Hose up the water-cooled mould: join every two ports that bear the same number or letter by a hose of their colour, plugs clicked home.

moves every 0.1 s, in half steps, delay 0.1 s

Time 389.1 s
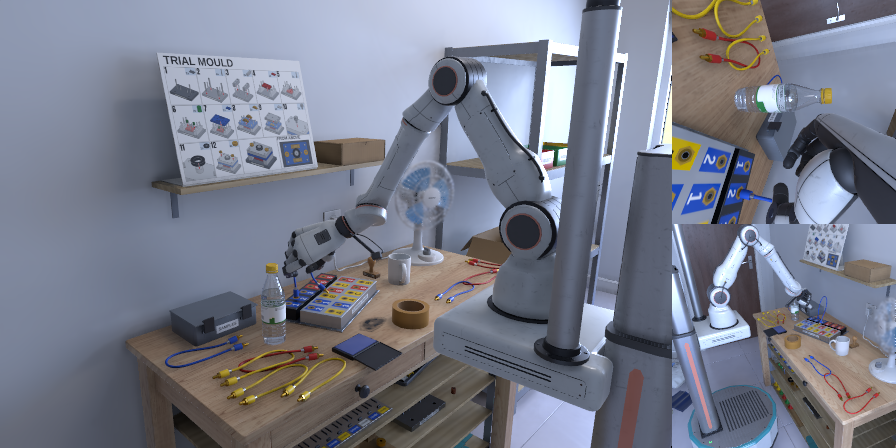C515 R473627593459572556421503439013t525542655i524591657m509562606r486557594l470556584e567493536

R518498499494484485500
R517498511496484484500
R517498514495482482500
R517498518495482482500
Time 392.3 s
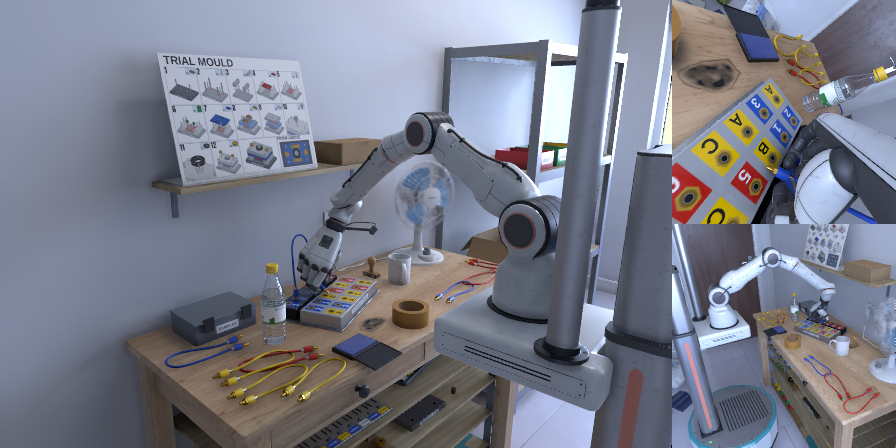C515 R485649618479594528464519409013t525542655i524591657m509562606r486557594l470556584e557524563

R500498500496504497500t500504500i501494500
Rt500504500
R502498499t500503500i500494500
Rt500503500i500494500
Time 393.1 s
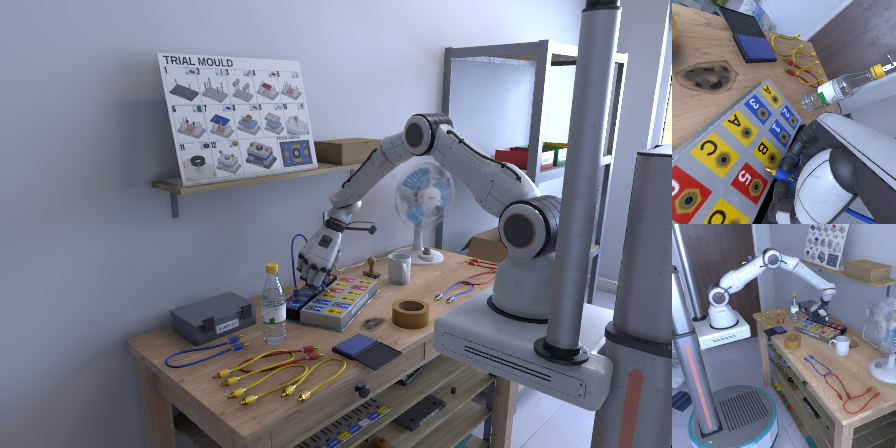C515 R485649618481594527462518409002t524548655i526581658m509562605r486557594l470556584e556524563

Rt501511494i502489493m500499495r500500496l501500496
Rt501513494i502487493m500500495r500500496l501501496
Ri502488494m500500495r500500496l501501496
Rm500500495r500500496l501501497
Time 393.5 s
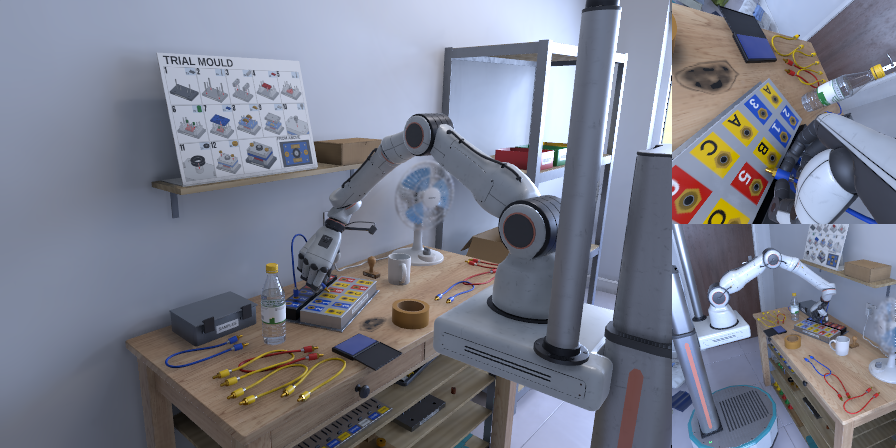C515 R485649618481594527462518409000t524549654i526579656m509561601r486557590l470556581e556524563

Rm500500496r500501496l500501497
R502492499t503519491i504482490m500500496r500501496l500501497
R502480499t505529485i506473483m500500496r500501496l500501497
R500466496500502504500t505531483i507471481m500501496r499501496l500501497
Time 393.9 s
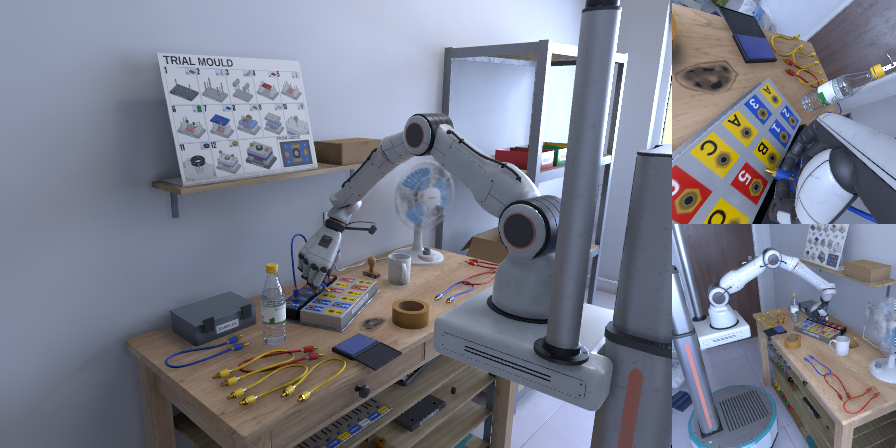C515 R485649618481594527462518409000t524549654i526579656m509562595r486558585l470558576e556524563

R498456488500502512500m500501497
R495456478499504519500m500502498r499502498l500501498
R492464468497508527500m500501498
R489476458495512532500r500502498
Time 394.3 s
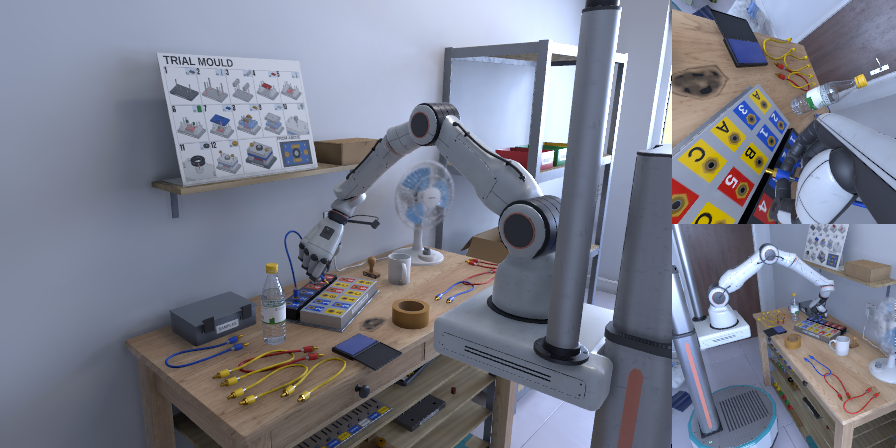C515 R484641616474593527459515410000t523550654i526579656m509563590r486559581l469559573e560517560

R487488455498514533500
R486498453499516530500
R485500449502516529500
R484502447505516525500
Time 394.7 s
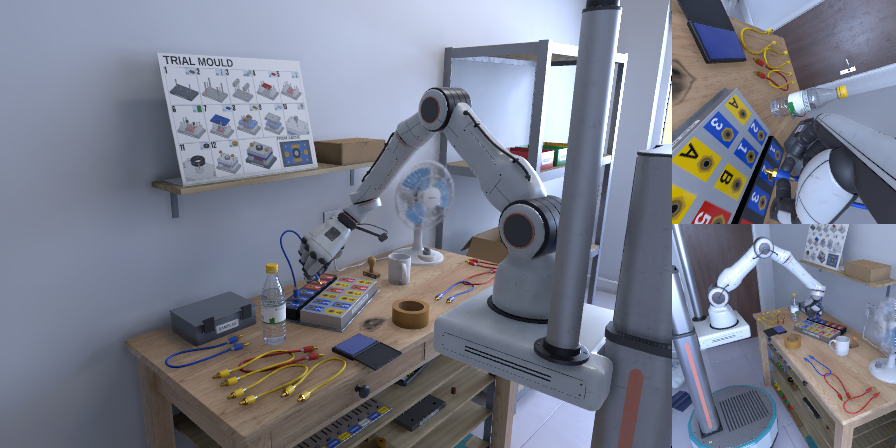C515 R480637607456585530448502415000t523550654i526579656m509564589r486561579l469559572e564509556

R484506447508516518500
R486512450507514512500
R490520462506510506500
R494526476504506503500
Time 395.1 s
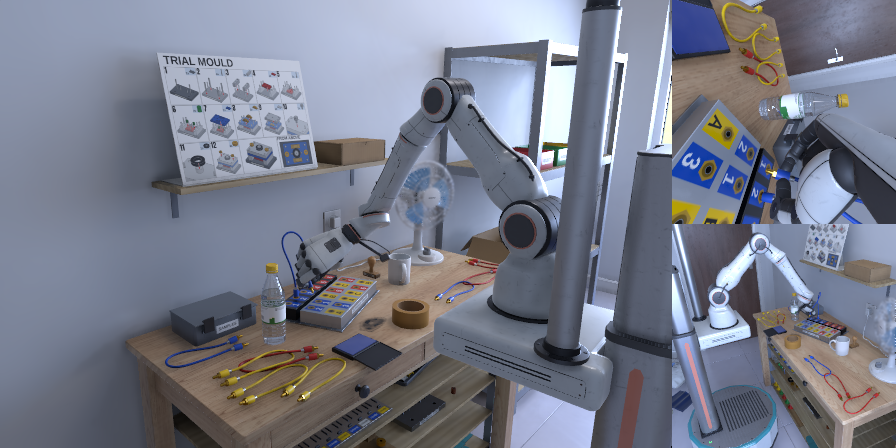C515 R475638596449576540437498422000t523550654i526579656m509564589r486561579l469559572e564504550

R497528486
R499518494
hold
hold
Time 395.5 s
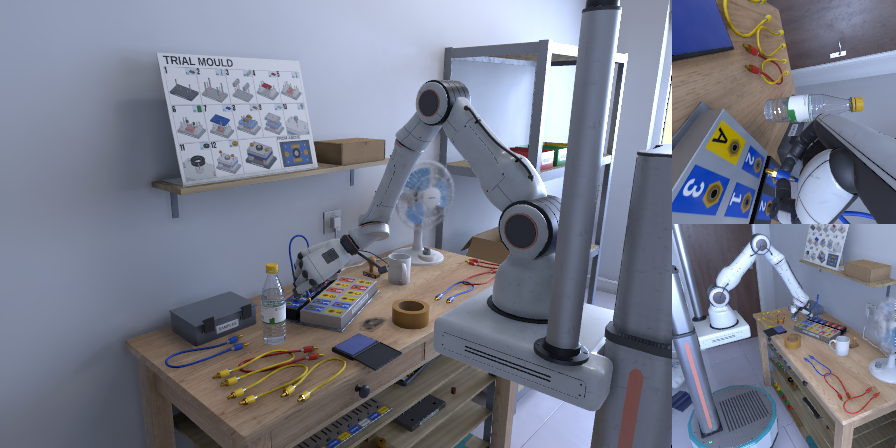C515 R474644593449575542435499424000t523550654i526579656m509564589r486561579l469559572e561506550

R502498499
hold
R502500499
R503504496496502502500
R503508494
